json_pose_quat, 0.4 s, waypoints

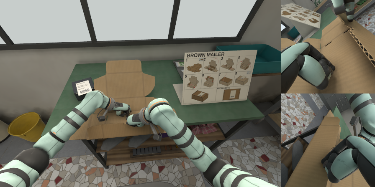R 398 -17 907, 25 -6 -97, 23 97 0, 0, tips 18 37 68, 14 42 105, 5 36 63. L 486 22 853, -7 -18 -98, -23 96 -16, 0, tips 18 -37 67, 14 -41 105, 5 -37 63. Base. Head -6 41. Camera 117 -9 1413, 69 -8 -72, -11 -99 1
{"right": {"position": [0.398, -0.017, 0.907], "rotation": [0.129, 0.115, 0.985, -0.017], "gripper": 0.000, "thumb": [0.018, 0.037, 0.068], "index": [0.014, 0.042, 0.105], "middle": [0.005, 0.036, 0.063]}, "left": {"position": [0.486, 0.022, 0.853], "rotation": [0.043, 0.111, -0.989, 0.088], "gripper": 0.000, "thumb": [0.018, -0.037, 0.067], "index": [0.014, -0.041, 0.105], "middle": [0.005, -0.037, 0.063]}, "base": [0.000, 0.000, 0.000], "head": [-0.108, 0.722]}

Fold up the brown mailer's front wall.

{"right": {"position": [0.422, -0.018, 0.895], "rotation": [0.051, 0.135, 0.989, -0.009], "thumb": [0.018, 0.037, 0.067], "index": [0.013, 0.046, 0.106], "middle": [0.006, 0.035, 0.062]}, "left": {"position": [0.485, 0.022, 0.846], "rotation": [0.044, 0.112, -0.989, 0.084], "thumb": [0.019, -0.038, 0.068], "index": [0.013, -0.046, 0.107]}}
